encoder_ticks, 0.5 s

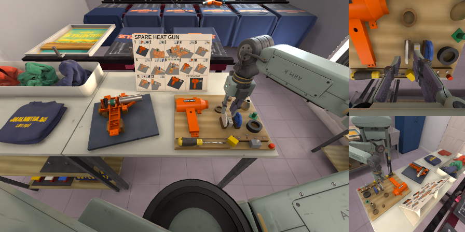R joints 65 111 -84 111 -68 88 26, 670 -54 114, -1 0 -100, 34 -94 0, 28. Torso joints 610. Base. Head 20 50. Camera 228 26 535, 60 22 -77, 34 -94 0
2790,3309,1091,3306,1270,3054,2343,28,610,0,0,2048,2275,2617

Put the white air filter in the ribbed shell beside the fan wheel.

2792,3293,1069,3327,1245,3028,2354,28,610,0,0,2048,2276,2617
